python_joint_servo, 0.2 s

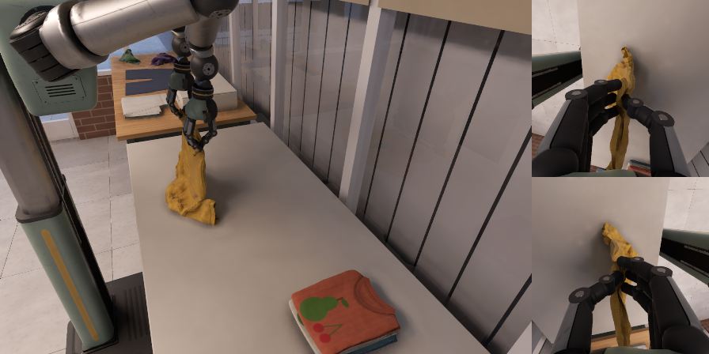R joints 114 31 -121 128 -63 14 4, 365 -137 281, -16 0 -99, -99 1 16, 2, tips 0 -5 143, 23 4 144, 0 14 148, -23 6 145. L joints 113 31 -120 128 -64 14 3, 365 135 281, -17 -1 -99, 99 1 -17, 1, tips 0 7 142, 23 -7 144, 0 -12 146, -23 -6 144. Torso joints 888. Base. Camera 180 -1040 754, 34 76 -55, 91 -41 1
right.servo_j([1.982, 0.540, -2.116, 2.240, -1.094, 0.238, 0.061])
right.gripper.move(0.002)
right.move_thumb(0.000, -0.005, 0.143)
right.move_index(0.023, 0.004, 0.144)
right.move_middle(0.000, 0.014, 0.148)
right.move_ring(-0.023, 0.006, 0.145)
left.servo_j([1.964, 0.546, -2.095, 2.230, -1.111, 0.248, 0.055])
left.gripper.move(0.001)
left.move_thumb(0.000, 0.007, 0.142)
left.move_index(0.023, -0.007, 0.144)
left.move_middle(0.000, -0.012, 0.146)
left.move_ring(-0.023, -0.006, 0.144)
torso.move(0.888)
base.move(0.000, 0.000, 0.000)

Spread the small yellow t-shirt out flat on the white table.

right.servo_j([1.941, 0.527, -2.146, 2.181, -1.076, 0.170, 0.012])
right.gripper.move(0.000)
right.move_thumb(0.000, 0.002, 0.140)
right.move_middle(0.000, 0.004, 0.144)
right.move_ring(-0.023, 0.004, 0.144)
left.servo_j([1.935, 0.523, -2.140, 2.173, -1.076, 0.179, 0.011])
left.gripper.move(0.000)
left.move_thumb(0.000, 0.001, 0.140)
left.move_middle(0.000, -0.005, 0.144)
left.move_ring(-0.023, -0.005, 0.144)
